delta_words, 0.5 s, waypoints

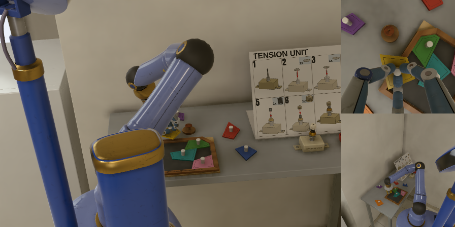R -65 926 1414, 33 91 24, 14 21 -97, 10, tips 0 -14 146, 11 5 146, -12 6 146. Camera 994, -4 52 85, 100 7 0

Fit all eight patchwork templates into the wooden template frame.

R right 6 near 16 cw 22 tipleft 1 close 10t500505498i495496497m506496497
